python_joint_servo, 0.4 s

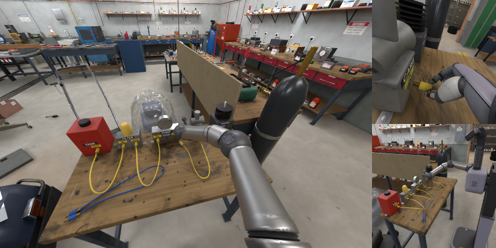R joints 98 17 48 61 73 82 -9, 648 -221 56, 54 -18 -83, -34 -94 -1, 3, tips 10 29 104, 14 51 106, 6 38 52, -8 36 47. Torso joints 771. Base. Camera 135 -20 615, 75 -17 -64, -22 -98 0
arm.servo_j([1.716, 0.291, 0.841, 1.069, 1.267, 1.431, -0.153])
arm.gripper.move(0.003)
arm.move_thumb(0.010, 0.029, 0.104)
arm.move_index(0.014, 0.051, 0.106)
arm.move_middle(0.006, 0.038, 0.052)
arm.move_ring(-0.008, 0.036, 0.047)
torso.move(0.771)
base.move(0.000, 0.000, 0.000)

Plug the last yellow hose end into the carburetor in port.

arm.servo_j([1.692, 0.265, 0.845, 0.987, 1.268, 1.401, -0.210])
arm.gripper.move(0.000)
arm.move_thumb(0.017, 0.060, 0.090)
arm.move_index(0.019, 0.022, 0.091)
